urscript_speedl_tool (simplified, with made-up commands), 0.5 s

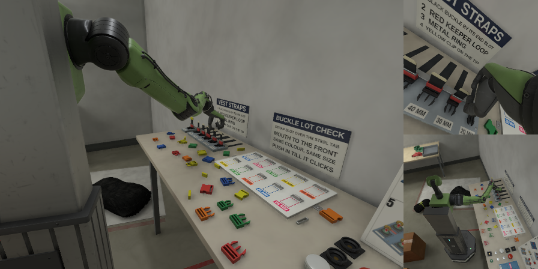R 91 348 1111, 2 100 1, 90 -2 43, 10, tips 17 29 106, 18 65 108, 6 43 72, -10 40 64. Base. Camera 439, 0 32 95, 100 -1 0

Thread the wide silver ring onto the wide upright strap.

speedl(in_tool([-0.001, 0.000, -0.009, 0.00, -0.01, 0.00]), a=5)
rq_move(210)
set_thumb([0.000, -0.016, 0.019])
set_index([-0.004, 0.020, 0.021])
set_middle([0.000, 0.000, 0.003])
set_ring([0.000, -0.001, 0.002])
set_base([0.000, 0.000, 0.000])
